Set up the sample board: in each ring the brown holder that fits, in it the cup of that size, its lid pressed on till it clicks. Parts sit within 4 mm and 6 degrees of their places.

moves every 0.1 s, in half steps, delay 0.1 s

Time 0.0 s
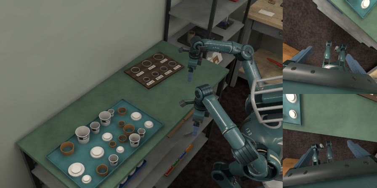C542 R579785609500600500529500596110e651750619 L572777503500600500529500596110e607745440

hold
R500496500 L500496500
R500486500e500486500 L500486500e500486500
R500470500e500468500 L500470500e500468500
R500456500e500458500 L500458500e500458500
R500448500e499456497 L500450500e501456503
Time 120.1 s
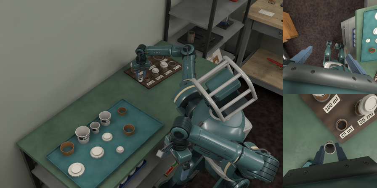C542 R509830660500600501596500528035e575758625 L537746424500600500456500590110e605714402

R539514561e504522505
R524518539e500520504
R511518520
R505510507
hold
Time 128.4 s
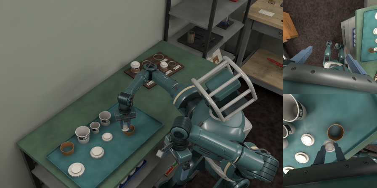C542 R486829550500600499596500527029e524778616 L537746424500600500456500590110e605714402

R524496603
R523500605
R525500606e600438527
R525500606e598448519
R523500605e589458509
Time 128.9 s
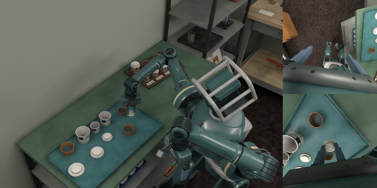C542 R493829576500600500596500528029e547763624 L537746424500600500456500590110e605714402

R524500608
R524498608
R526500604
R525500606
R524500603
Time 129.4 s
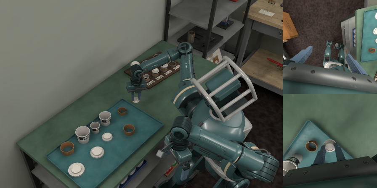C542 R500829605500600500596500528029e568754624 L537746424500600500456500590110e605714402

R526500604e541498496
R525500606e533506498
R525500606e523508499
R525500606e516508500
R523500605e508512502
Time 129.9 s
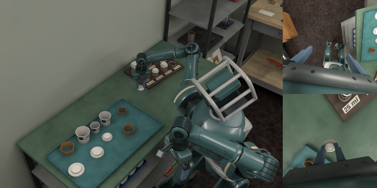C542 R508828636500600500596500528029e579754623 L537746424500600500456500590110e605714402

R523500605
R524502603
R523502601
R521502592
R518502577
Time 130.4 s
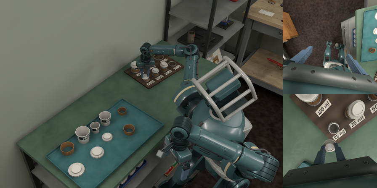C542 R515828663500600500596500528029e577758625 L537746424500600500456500590110e605714402

R512504553
R507504532
R503502515
hold
hold
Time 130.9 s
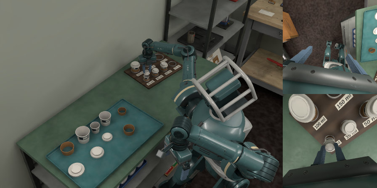C542 R517829672500600501596499528029e575760626 L537746424500600500456500590110e605714402

hold
R498510499
R498522499
R498532499
R498534499
R498526499
R500516500
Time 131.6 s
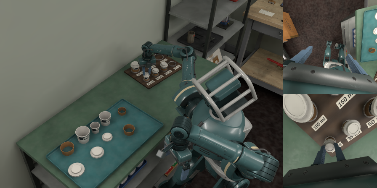C542 R516835671500600501596499528029e574762626 L537746424500600500456500590110e605714402

R502512501
R500514500
R500518500
R500522500
hold
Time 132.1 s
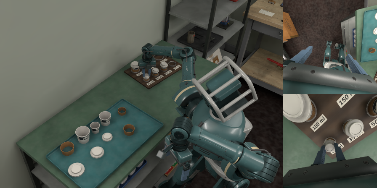C542 R516837671500600501596500528029e573763626 L537746424500600500456499590110e605714402

R500520500
hold
hold
R500510500
R500502500499500497514
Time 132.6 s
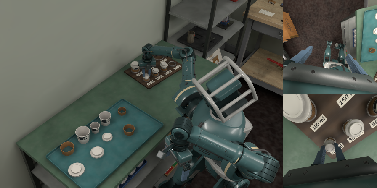C542 R516838671500600501596500528029e573763626 L537746424500600500456499590110e605714402

R500500500
R500500500500500500500e504506500
hold
R502496501
R501484498
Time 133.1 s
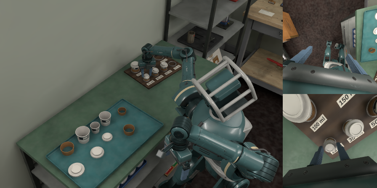C542 R516837671501600501596499527043e574763626 L537746424500600500456500590110e605714402

R498468495
R485454478
R469450457500498500540
R454458435502496501500
R445470418502496501500
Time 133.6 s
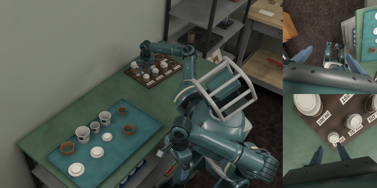C542 R510826663500600502596499529054e574757625 L537746424500600500456500590110e605714402

R442482412502494501500e484492500
R438490410503492502500
R437496412505490503500
R437498409506486501500
R437498409507484504500
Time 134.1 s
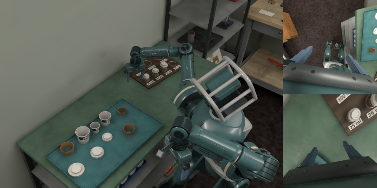C542 R495824641499600505594499535083e570755625 L537746424500600500456500590110e605714402

R436500411507484504500
R437500412507484504500e444518501
R437502409509482505500e443524500
R436500411508482507500e437528497
R436500411506482506500e431534493
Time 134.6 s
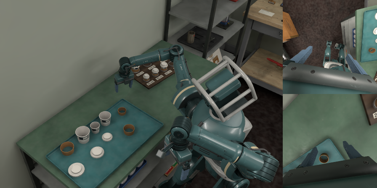C542 R476824615493599513586500551083e553760625 L537746424500600500456500590110e605714402

R436500411506482506500
R437500412509482505500
R437500409508482507500
R435500408508482507500
R436500411508482507500
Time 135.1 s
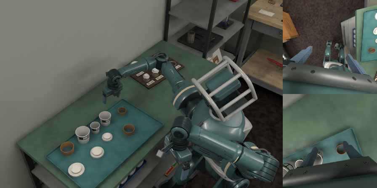C542 R458824590486597518576499565083e531773619 L537746424500600500456500590110e605714402

R435500408507482508500
R435500408507482508500
R437500409507482508500
R435498408505482507500e430532426
R435498408505484507500
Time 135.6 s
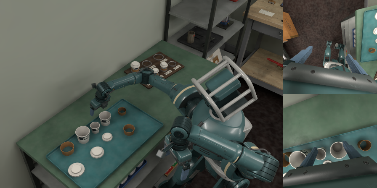C542 R440824566477595520565500576083e510787602 L537746424500600500456500590110e605714402

R436498411507484508500
R437502409507482508500
R435500408504482509500
R435500408502484508500
R437500409503488506500
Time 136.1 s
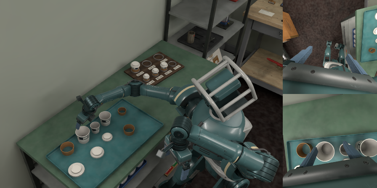C542 R423824541467592520552500585083e495790579 L537746424500600500456500590110e605714402

R438502410503490506500
R437506409502492505500
R440512415501494503500
R458534440501496503500
R477554468
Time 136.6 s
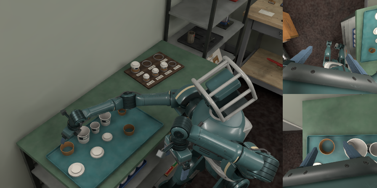C542 R408828519463591520547499588083e489786551 L537746424500600500456500590110e605714402

R491554492
R496536500
R499516502
hold
hold
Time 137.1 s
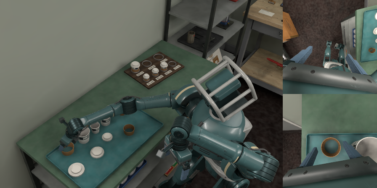C542 R406836518463591520546499589083e489789549 L537746424500600500456500590110e605714402

hold
R499512502
R499524502
R499534502
R498536499
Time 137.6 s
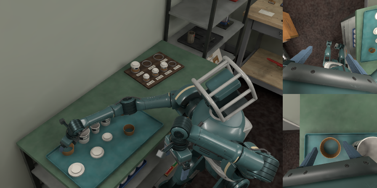C542 R406840519463591520546499589083e490791548 L537746424500600500456500590110e605714402

R500528500
R500516500
hold
hold
R501498498500500500484
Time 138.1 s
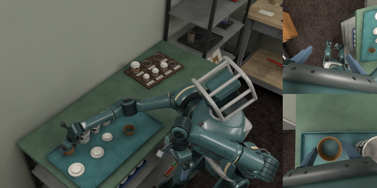C542 R406844519463591520546499589083e490793548 L537746424500600500456500590110e605714402

hold
R500500500
hold
hold
hold
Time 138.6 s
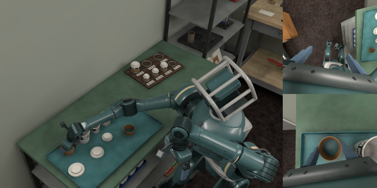C542 R406844518463591520547499589067e490793548 L537746424500600500456500590110e605714402

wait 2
R500486500
R500466500
R500456500
R500474500
hold
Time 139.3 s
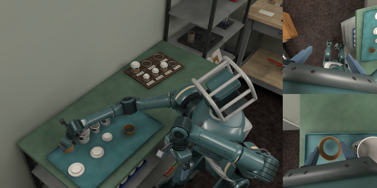C542 R406838518463591520547499589067e490790549 L537746424500600500456500590110e605714402

hold
R500500500
R500498500
R502488501
R501472503
R505450507
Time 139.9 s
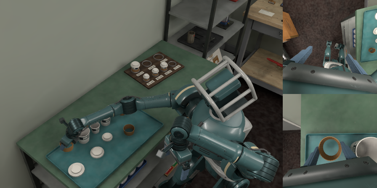C542 R406835519463591520546499589067e489789549 L536746424500600500456500590110e605714402

R510430515
R520422534500502500500
R530424556
R540444576500504500500
R546466588500506500500
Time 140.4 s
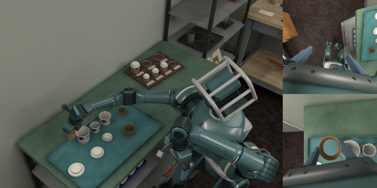C542 R413816530462590521548500588067e490783565 L537746424500600500456500590110e605714402

R552486594501508498500
R553496597501510498500
R555502598498512499500
R555502598498514499500
R554502600501516498500
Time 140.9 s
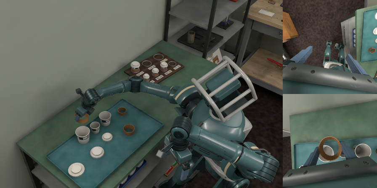C542 R427814555464590524556500583067e500784591 L537746424500600500456500590110e605714402

R553502597501516498500
R553502597500516500500
R555502598500516500500
R555500598501516498500
R553500597501518498500
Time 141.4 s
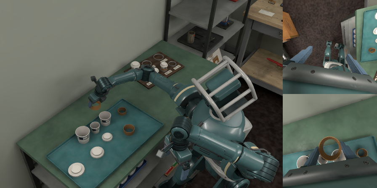C542 R442814581468590529568500574067e518780611 L537746424500600500456500590110e605714402

R553500597498518499500
R553500597498516499500
R557500599501516498500
R553500597501516498500
R553500597500516500500
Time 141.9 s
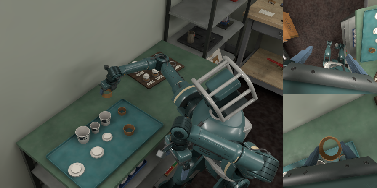C542 R456813605473590533577500563067e535771621 L537746424500600500456500590110e605714402

R555500598500516500500
R556500596500516500500
R556500596500518500500
R555500598500518500500e563480506
R553500597500516500500e555488504
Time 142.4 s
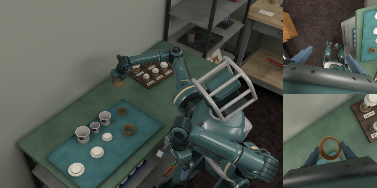C542 R473813633479590537587500549067e559761626 L537746424500600500456500590110e605714402

R555500598500516500500e552490502
R554500595500516500500e544490500
R554500595501516498500e538492498
R554500595501516498500e533496498
R555500598500516500500e531502499
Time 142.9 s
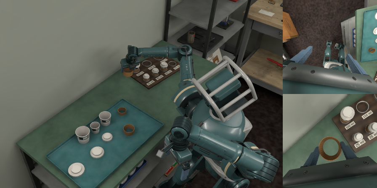C542 R488813659485590540593499536067e570758626 L537746424500600500456500590110e605714402

R556500596500514500500
R554500595500514500500
R554498595500512500500
R554500595502510501500
R554502595503508499500e497518505
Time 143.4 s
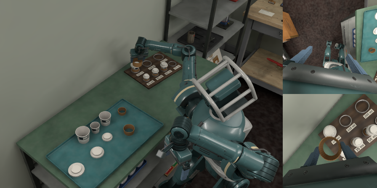C542 R503813685490590542597500525067e574759625 L537746424500600500456500590110e605714402

R554504595501506498500
R552508594500506500500
R547512584
R538516570
R525516549
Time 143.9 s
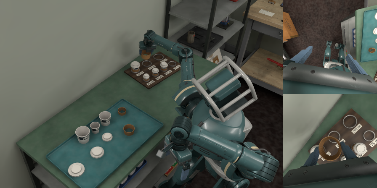C542 R517815708491590542598500521067e569765627 L537746424500600500456500590110e605714402

R512516528
R505512512
hold
hold
hold
hold
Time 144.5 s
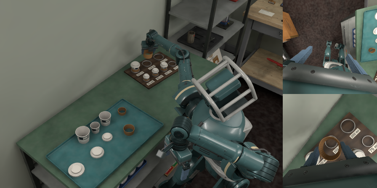C542 R519818712492590543598499521067e567768627 L537746424500600500456500590110e605714402

hold
B498499500
B497499500
B496498500
B496498500
B495498500
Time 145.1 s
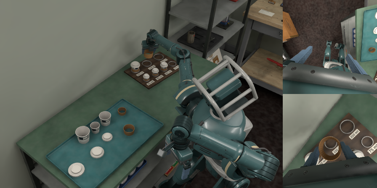C542 R520818713492590543598499521067e568767629 L538746425500600500456500590110e606714403

B494498500
B493497500
B492496500
B491496500
B491496500
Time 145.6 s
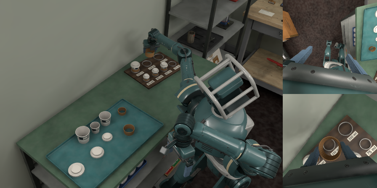C542 R522818717492590543598499521067e571767632 L540746429500600500456500590110e609714406

B491496500
B491496500
B490496500
B490496500
B490496501
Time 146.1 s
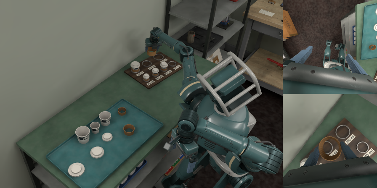C542 R526818721492590543598499521067e574767636 L544746433500600500456500590110e613714411

B491496501
B491496500
B491496500
B491496500
B491496500
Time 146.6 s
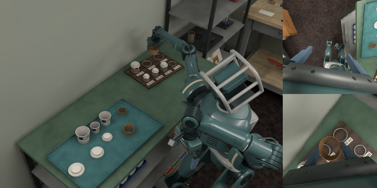C542 R529818725491590543598499521067e578767640 L548746437500600500455500590110e616714415

B492496500
B493497500
B494497500
B494498500
B495498500
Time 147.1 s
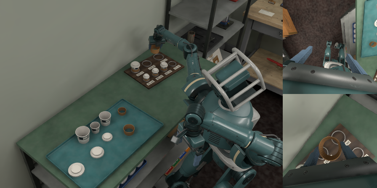C542 R532818728492590543598499521067e580767643 L550746440500600500455500590110e619714418

B496498500
B497498500
hold
hold
B499500500
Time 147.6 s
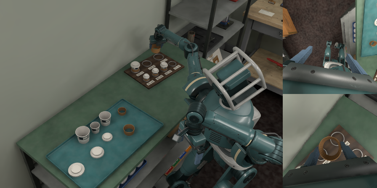C542 R533818729491590543598499521067e581767645 L551746441500600500455500590110e620714419

B498499500
B497499500
B495498500
B494497500
B493497500
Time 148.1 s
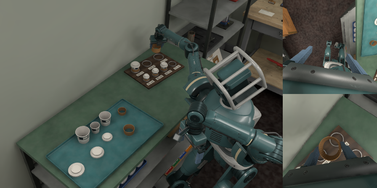C542 R534818731492590543598499521067e583767646 L553746443500600500455500590110e621714421

B492497500
B491496500
B491496500
B491496500
B491496500
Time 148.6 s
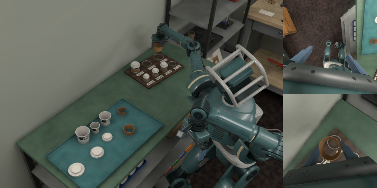C542 R538818735492590543598499521067e586767650 L556746447500600500455500590110e625714425

B491496500
B491496500
B492497500
B493497501
B494497501
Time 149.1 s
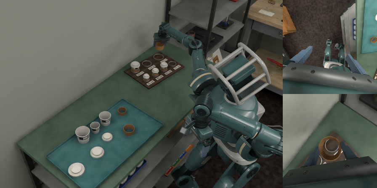C542 R541818738491590543598499521067e589767654 L559746450500600500455500590110e628714428

B495498500
hold
B499500500
hold
hold
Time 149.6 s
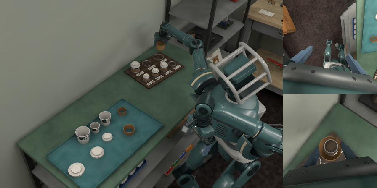C542 R542818739491590543598499521067e590767655 L560746451500600500455500589110e629714429

hold
hold
R500502500
R500510500
R498522499
R497538498
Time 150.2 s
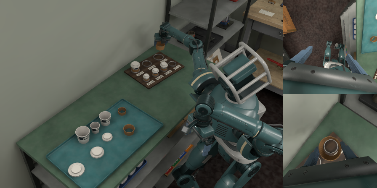C542 R542820739492590543598499521067e590768655 L560746451500600500455500589110e629714429

R494552499
R494558499
R495554497
R497540498
R498524499
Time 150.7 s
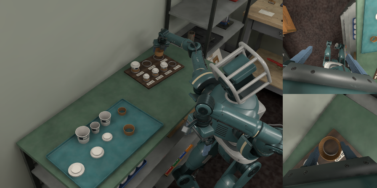C542 R540833739491590543598499521067e589774655 L560746451500600500455500589110e629714429

R500512500
hold
hold
hold
R500506500
R500514500
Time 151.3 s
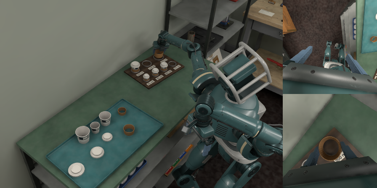C542 R540835739491590543598499521067e588775655 L560746451500600500455500589110e629714429

R499522502
R499522502
R500516500
R501508498
hold
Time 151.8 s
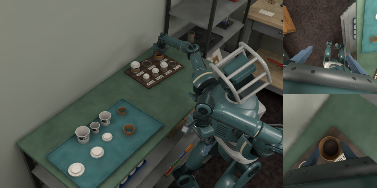C542 R540840739491590543598499521067e587777655 L560746451500600500455500589110e629714429

hold
hold
R500500500500500500518
hold
hold
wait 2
